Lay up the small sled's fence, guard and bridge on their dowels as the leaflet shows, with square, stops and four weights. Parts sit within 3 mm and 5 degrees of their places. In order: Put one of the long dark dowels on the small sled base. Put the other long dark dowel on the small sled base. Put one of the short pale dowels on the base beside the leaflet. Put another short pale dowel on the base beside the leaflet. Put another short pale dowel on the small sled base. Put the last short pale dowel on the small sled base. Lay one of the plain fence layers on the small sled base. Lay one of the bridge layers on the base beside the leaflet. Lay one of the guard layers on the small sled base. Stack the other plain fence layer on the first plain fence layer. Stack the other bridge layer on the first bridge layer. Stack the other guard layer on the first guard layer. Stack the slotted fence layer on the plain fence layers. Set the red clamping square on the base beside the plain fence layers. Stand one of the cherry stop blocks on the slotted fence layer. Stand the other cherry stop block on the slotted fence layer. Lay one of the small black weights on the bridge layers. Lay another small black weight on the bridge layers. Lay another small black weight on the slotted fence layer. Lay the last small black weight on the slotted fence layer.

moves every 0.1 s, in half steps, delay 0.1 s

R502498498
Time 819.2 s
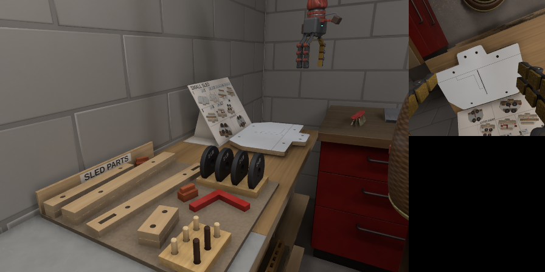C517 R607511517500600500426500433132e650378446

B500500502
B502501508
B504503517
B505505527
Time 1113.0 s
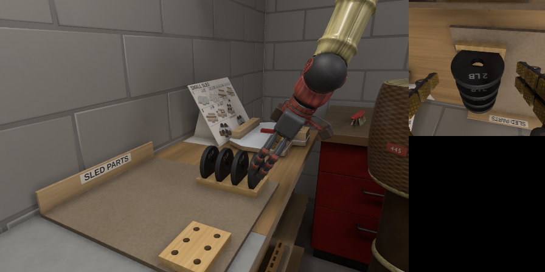C517 R540566418465585539452519415128e617420417

R500500506
R500500508
hold
hold
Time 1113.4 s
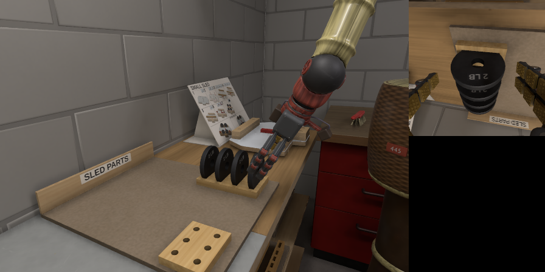C517 R540567418465585539452519415128e617420417

hold
R498512506
R495528510500500502500
R491538515
R489532515
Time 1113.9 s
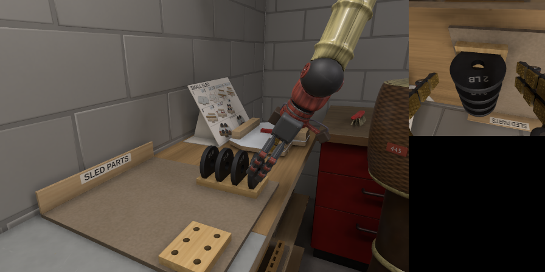C517 R539571419465585539452519415128e614425417

R491526515
R493520514
R497512510
hold
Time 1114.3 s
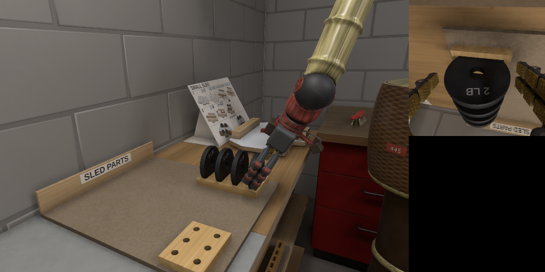C517 R537577422465585539452519415128e612429418

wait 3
R502496502
hold
R502494502
hold
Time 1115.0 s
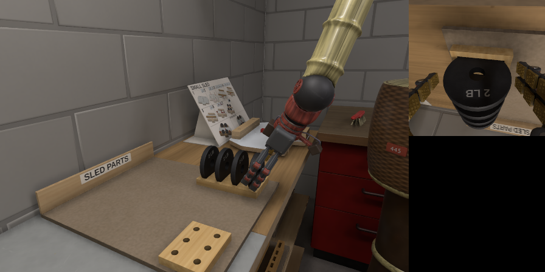C517 R537577422465585539452519415128e612429418

R502496502
hold
R502498502500500500460
R500496502500500500460
R500496504500500500460
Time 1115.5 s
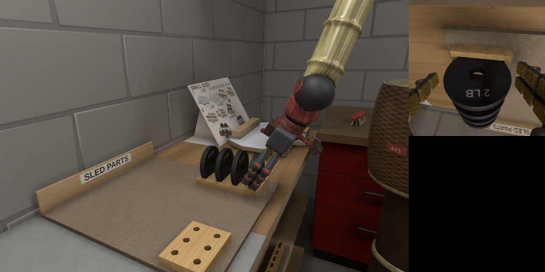C517 R537577421465585539452519415128e612429418

hold
R502498504
R502498502500500500460
R502498502500500500460
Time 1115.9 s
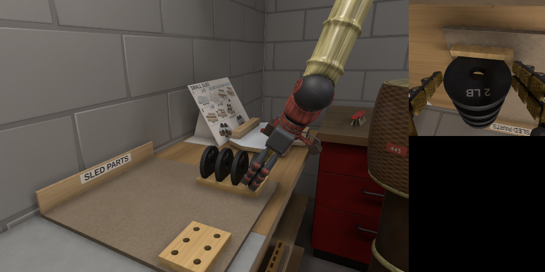C517 R537577422465585539452519415110e612429418

R502498504500500500460
R502498504500500500490
R502498504500500500490
R502498504500500500490
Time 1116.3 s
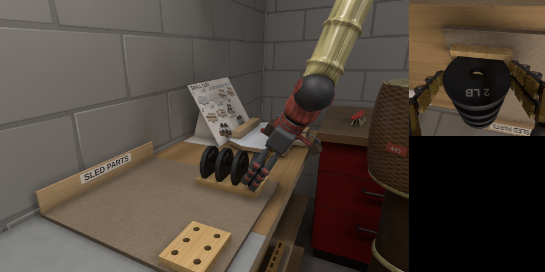C517 R537576421465585539452519415109e612429418

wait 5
R502474504
R502446504
R500408506498502500500
R503382514498506496500
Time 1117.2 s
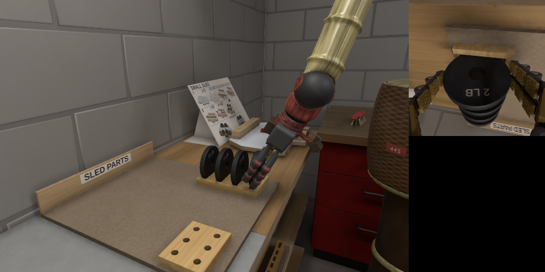C517 R537569422465585539452519415109e615422420

R506384536496516492500
R507400556491524486500
R508432570487530485500
R506454576487532485500
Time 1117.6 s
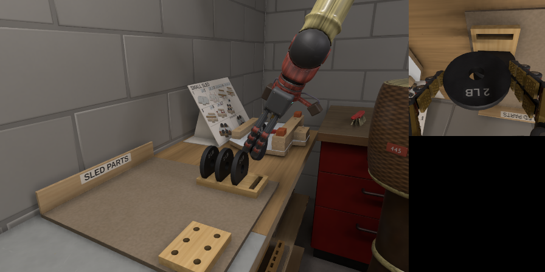C517 R539552430476589538444519420109e618407428

R510476578485534485500
R512486577485534485500
R512490575483534487500
R512496575483532487500
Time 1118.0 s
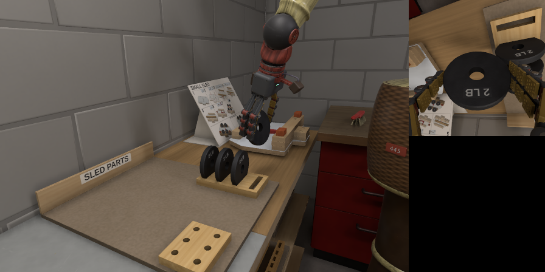C517 R542549447497595530426518435109e614405438

R510498576481532489500
R512500575481532491500
R512500575482534493500
R514500573482534493500
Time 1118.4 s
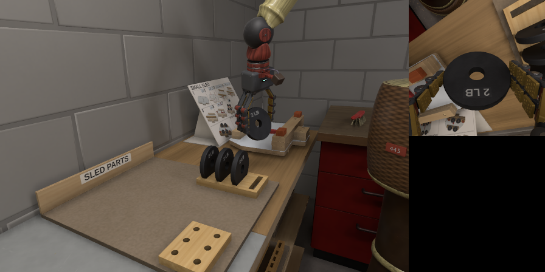C517 R544551461508598518416516449109e610406451

R514500573482532493500
R514500571480532495500
R516502571480532495500
R512500571480532497500
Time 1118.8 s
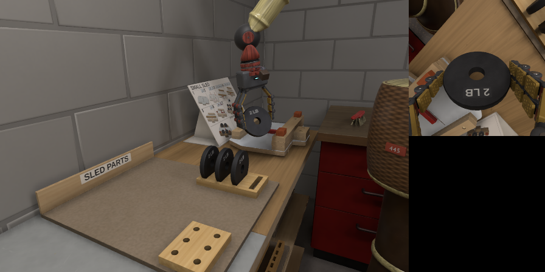C517 R546553476515599500406515468109e608409466

R514500571480532499500
R514500571480534501500
R514500571480534501500
R512500571480532501500
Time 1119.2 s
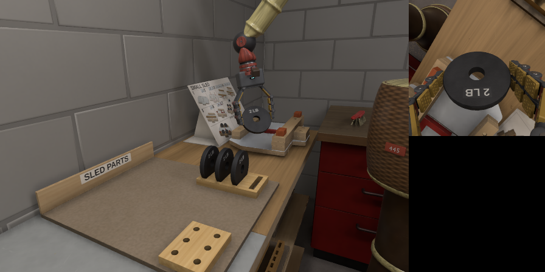C517 R549555493513597479401512492109e609413480

R514502571480532503500
R512502571480532505500
R514502571480532505500
R514500571480532507500
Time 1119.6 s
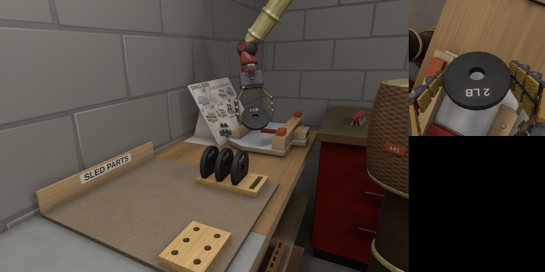C517 R551557506505593464401510510109e611418495

R514500571482534507500
R514500571482534509500
R514500569482534509500
R514502569483532511500
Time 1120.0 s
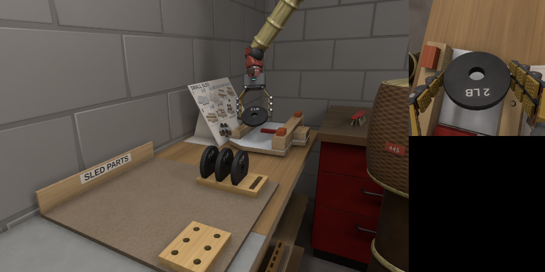C517 R553559521490587452406508533109e617423508

R512500571483532513500
R512502571483534513500
R512500571485534513500
R514500569485534515500
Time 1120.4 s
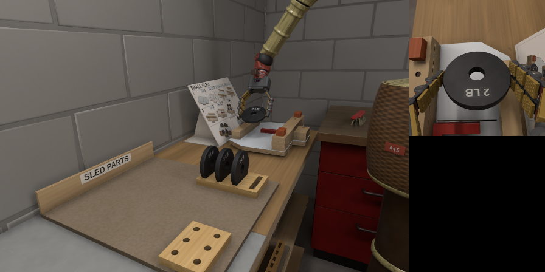C517 R555560535471579446416506553109e624430520

R514500571487532517500
R514500569487534517500
R514502569489534517500
R512502571489534517500
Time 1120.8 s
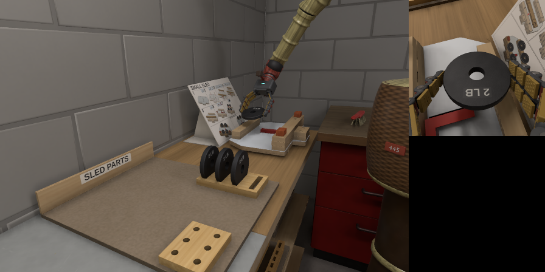C517 R556562550450569448430503572109e632436529

R514502569489532517500
R512502569489534519500
R514506569491534519500
R514514565493532518500
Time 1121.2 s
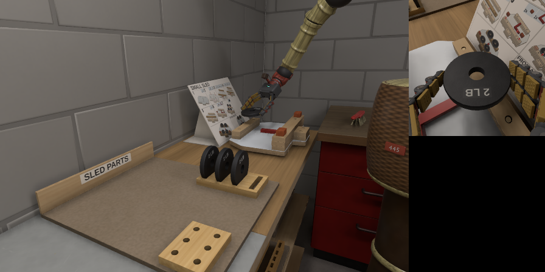C517 R558564565430558457449502586109e640444536

R511530547495524514500
R508542528496514508500
R502530508500506504500
hold
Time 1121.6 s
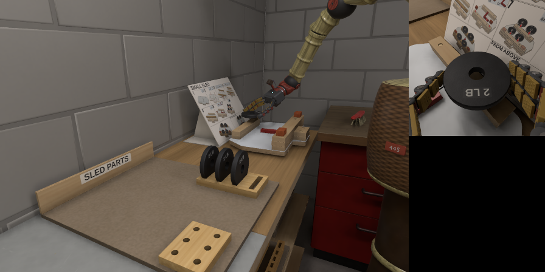C517 R560572574420550466462501592109e642454540

hold
R504490496500500500500
hold
R504500498498500502500
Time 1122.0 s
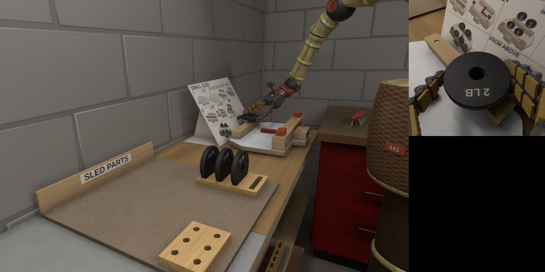C517 R559572574420551467462500593109e642453539

R502506498
R504510496
R502506496500500502500
R504502496
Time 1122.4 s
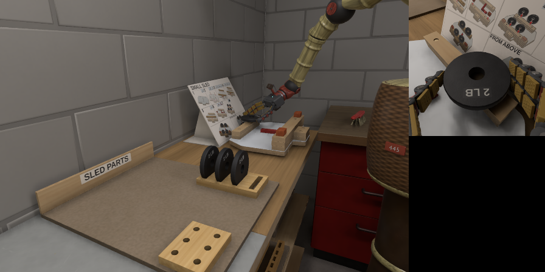C517 R559575574420550467462501593109e642456540

R504500498
hold
hold
R504500498500500500513
